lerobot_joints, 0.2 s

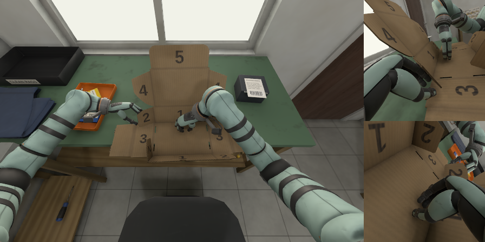R joints 43 18 -27 108 89 -111 1, 446 -15 776, 7 -4 -100, 1 100 -4, 13, tips 13 26 105, 18 52 106, 3 52 105. L joints 35 51 -21 90 138 -81 -14, 476 181 796, -34 -54 -77, -52 79 -32, 14, tips 13 -26 105, 17 -53 105, 3 -52 106. Torso joints 164. Base. Head 0 45. Camera 189 1 1262, 52 0 -85, 0 -100 0
{"right_j1.pos": 43.3, "right_j2.pos": 18.4, "right_j3.pos": -27.2, "right_j4.pos": 107.9, "right_j5.pos": 89.3, "right_j6.pos": -111.0, "right_j7.pos": 0.9, "right_grip.pos": 16, "right_thumb_x.pos": 13.3, "right_thumb_y.pos": 26.1, "right_thumb_z.pos": 104.9, "right_index_x.pos": 17.6, "right_index_y.pos": 51.9, "right_index_z.pos": 105.5, "right_middle_x.pos": 3.5, "right_middle_y.pos": 52.1, "right_middle_z.pos": 105.5, "left_j1.pos": 34.7, "left_j2.pos": 50.7, "left_j3.pos": -20.7, "left_j4.pos": 90.4, "left_j5.pos": 138.4, "left_j6.pos": -80.8, "left_j7.pos": -14.3, "left_grip.pos": 17, "left_thumb_x.pos": 12.7, "left_thumb_y.pos": -26.2, "left_thumb_z.pos": 104.9, "left_index_x.pos": 17.5, "left_index_y.pos": -52.7, "left_index_z.pos": 105.4, "left_middle_x.pos": 3.0, "left_middle_y.pos": -52.2, "left_middle_z.pos": 105.6, "t1.pos": 163.6, "forward.pos": 0.0, "left.pos": 0.0, "turn_left.pos": 0.0, "pan.pos": 0.0, "tilt.pos": 45.1}

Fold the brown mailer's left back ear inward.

{"right_j1.pos": 42.9, "right_j2.pos": 18.2, "right_j3.pos": -27.4, "right_j4.pos": 107.6, "right_j5.pos": 88.3, "right_j6.pos": -110.8, "right_j7.pos": 0.2, "right_grip.pos": 21, "right_thumb_x.pos": 13.7, "right_thumb_y.pos": 25.9, "right_thumb_z.pos": 104.7, "right_index_x.pos": 17.7, "right_index_y.pos": 59.9, "right_index_z.pos": 106.5, "right_middle_x.pos": 3.5, "right_middle_y.pos": 52.3, "right_middle_z.pos": 105.5, "left_j1.pos": 32.3, "left_j2.pos": 49.7, "left_j3.pos": -17.9, "left_j4.pos": 94.6, "left_j5.pos": 136.6, "left_j6.pos": -80.1, "left_j7.pos": -20.3, "left_grip.pos": 17, "left_thumb_x.pos": 12.2, "left_thumb_y.pos": -25.6, "left_thumb_z.pos": 104.5, "left_index_x.pos": 17.9, "left_index_y.pos": -52.0, "left_index_z.pos": 105.3, "left_middle_x.pos": 3.0, "left_middle_y.pos": -52.2, "left_middle_z.pos": 105.6, "t1.pos": 163.2, "forward.pos": -0.2, "left.pos": 0.0, "turn_left.pos": 0.0, "pan.pos": 0.1, "tilt.pos": 45.1}
